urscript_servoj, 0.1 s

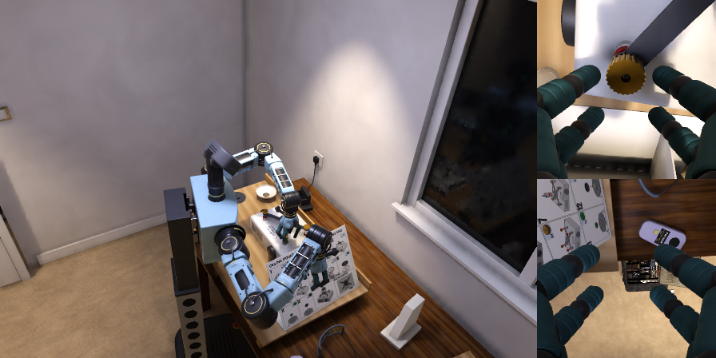R joints 111 90 -83 123 106 -113 114, 335 -371 404, 0 0 -100, 20 -98 0, 38, tips 19 -27 131, 19 28 131, -19 27 131, -19 -27 131. L joints 95 26 -100 113 -89 81 112, 376 29 233, 0 0 -100, 91 42 0, 37, tips 19 26 131, 19 -27 131, -19 -26 131, -19 26 131. Torso joints 756. Base. Camera -115 -1277 1607, 23 77 -60, 96 -27 3
servoj([1.9394, 1.5743, -1.4454, 2.1505, 1.8509, -1.9799, 1.9984]) # right
rq_move(167) # right
set_thumb([0.019, -0.027, 0.131]) # right
set_index([0.019, 0.028, 0.131]) # right
set_middle([-0.019, 0.027, 0.131]) # right
set_ring([-0.019, -0.027, 0.131]) # right
servoj([1.6606, 0.4456, -1.7506, 1.9688, -1.5507, 1.4064, 1.9509]) # left
rq_move(171) # left
set_thumb([0.019, 0.026, 0.131]) # left
set_index([0.019, -0.027, 0.131]) # left
set_middle([-0.019, -0.026, 0.131]) # left
set_ring([-0.019, 0.026, 0.131]) # left
set_torso([0.756])
set_base([0.000, 0.000, 0.0000])

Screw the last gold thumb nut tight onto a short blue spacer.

rq_move(166) # right
servoj([1.6586, 0.4691, -1.7505, 1.9537, -1.5506, 1.4092, 2.5498]) # left
set_index([0.019, -0.026, 0.131]) # left
set_base([0.000, 0.000, -0.0004])
